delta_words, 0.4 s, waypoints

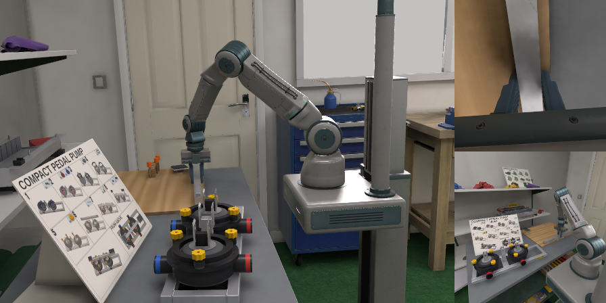R -138 511 1771, 0 100 0, 100 0 8, 25. Base. Camera 1399, -1 22 98, 100 4 0

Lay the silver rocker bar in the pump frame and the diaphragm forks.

R up 33 near 6 tipaway 0 close 25 B500500500
